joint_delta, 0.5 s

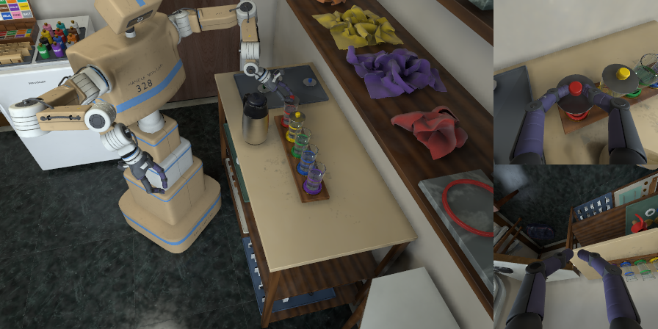R joints 138 59 -125 104 -66 13 27, 465 -382 273, 41 14 -90, -33 94 0, 5, tips 0 -11 146, 0 10 147. L joints 103 41 -114 104 -68 -47 -96, 559 368 183, 73 31 -61, 40 -92 0, 16, tips 0 16 146, 0 -16 146. Torso joints 503. Base. Camera 1044 -804 1205, -33 54 -77, 84 54 2

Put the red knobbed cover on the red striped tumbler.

R500500500500500500500499i500500500 L480504491494535483478485t500488495i500520492 B500500500
